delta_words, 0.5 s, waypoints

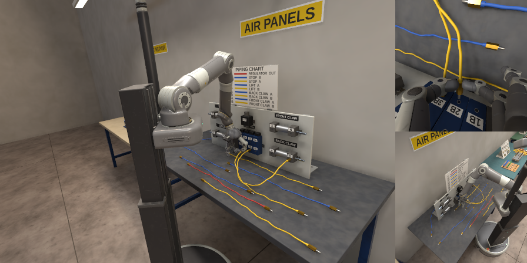R 238 618 1350, 32 93 -18, -64 35 69, 5, tips 0 -17 159, 30 96 175, 0 12 161, -30 95 175. Base. Camera 701, -3 31 95, 100 10 0

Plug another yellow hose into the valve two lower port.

R right 3 up 1 away 4 close 5t500518488i500499501m500472478r500500500 B500500500
